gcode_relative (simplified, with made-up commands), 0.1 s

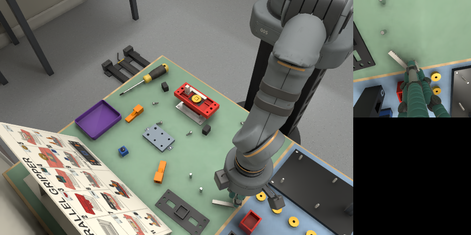R 545 200 35, 1 1 -100, -84 -55 -1, 15. Base. Camera 840 297 809, -40 -42 -82, -69 72 -3

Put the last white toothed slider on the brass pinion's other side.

G91 G1 X-1.7 Y-2.7 Z7.0 A0.0 B0.0 C0.0 S9.6
